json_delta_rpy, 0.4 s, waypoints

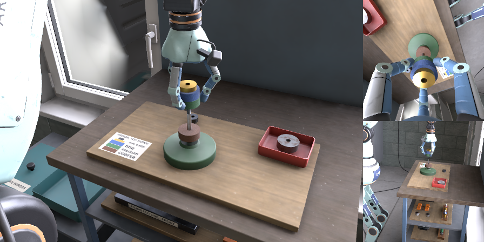R 453 37 167, 0 -1 -100, -50 87 -1, 44, tips 0 -30 146, 26 16 146, -25 15 146. Base. Camera -65 -233 494, 73 40 -55, 47 -88 -3

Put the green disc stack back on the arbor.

{"arm": {"position": {"x": 1.9, "y": -0.5, "z": -8.5}, "grip": 0.21, "thumb": {"thumb_x": 0.0, "thumb_y": 13.1, "thumb_z": -3.8}, "index": {"index_x": -16.6, "index_y": -8.4, "index_z": -6.9}, "middle": {"middle_x": 16.3, "middle_y": -9.8, "middle_z": -6.6}}, "base": {"forward": 0.0, "left": 0.1, "turn_left": 0.0}}
